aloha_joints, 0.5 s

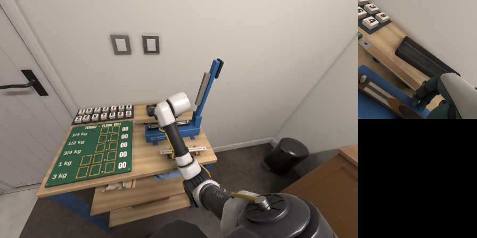R joints 32 10 112 -2 -104 18, 531 -310 80, 0 0 -100, 93 -36 0, 28, tips 15 25 125, 24 68 125, 6 68 125, -10 40 66, -21 39 59. Torso joints 270. Base. Head -35 37. Camera 112 -53 555, 59 -45 -67, -56 -82 5
[0.566, 0.178, 1.951, -0.040, -1.809, 0.312, 0.29, 0.015, 0.025, 0.125, 0.024, 0.068, 0.125, 0.006, 0.068, 0.125, -0.010, 0.040, 0.066, -0.021, 0.039, 0.059, 0.270, 0.000, 0.000, 0.000, -0.603, 0.646]

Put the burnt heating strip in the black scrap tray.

[0.567, 0.178, 1.952, -0.040, -1.810, 0.312, 0.02, 0.015, 0.035, 0.125, 0.024, 0.059, 0.125, 0.006, 0.058, 0.125, -0.010, 0.040, 0.066, -0.021, 0.039, 0.060, 0.270, 0.000, 0.000, 0.000, -0.603, 0.646]
